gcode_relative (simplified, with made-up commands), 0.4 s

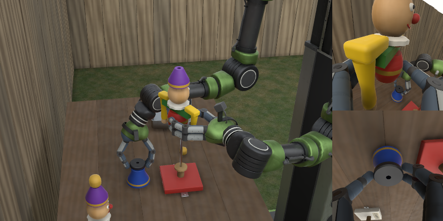R 547 -154 69, 4 23 -97, -97 23 1, 51, tips 0 -34 145, 12 34 146, -12 34 147. L 504 77 372, 60 -80 0, -80 -60 0, 48, tips 0 33 145, 12 -32 146, -12 -32 146. Base. Camera 936 952 991, -35 -78 -52, -91 41 0

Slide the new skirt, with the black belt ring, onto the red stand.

T1 G91 G1 X0.1 Y0.6 Z1.4 A0.0 B0.0 C0.0 S32.9
T1 M100 (thumb) 0.0 4.6 -0.2
T1 M100 (index) 0.0 -5.5 0.0
T1 M100 (middle) 0.0 -4.1 0.1
T2 G91 G1 X0.0 Y0.0 Z0.0 A0.0 B0.0 C0.0 S32.5
